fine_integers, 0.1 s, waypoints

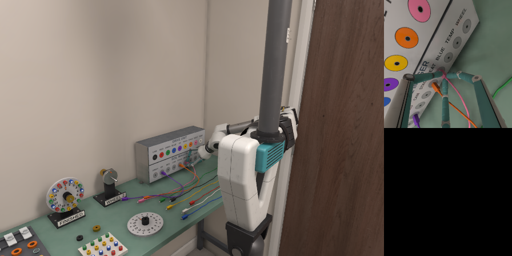R 632 -474 49, 71 -4 -70, -70 3 -71, 13, tips 0 -23 200, 7 -2 197, -9 -3 198. Base. Camera -272 614 716, 61 -74 -29, -77 -64 2
63168,-47403,4900,-17144,18059,-7634,1318,0,-2252,19965,659,-191,19743,-894,-345,19760,0,0,0

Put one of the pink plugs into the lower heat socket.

63194,-47429,5228,-17157,18088,-7593,1684,0,-2297,19975,-408,-85,19445,444,-350,19388,-21,-5,-6
